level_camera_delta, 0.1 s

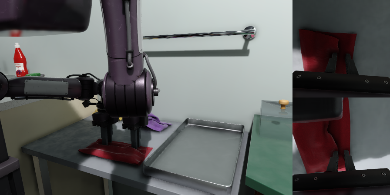R -54 367 742, -3 100 -8, 42 8 90, 15. L -169 368 788, -3 100 -6, 42 7 90, 21. Base. Camera 1104, -1 25 97, 100 4 0

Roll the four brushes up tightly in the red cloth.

R500503500 L500502500 B500500500
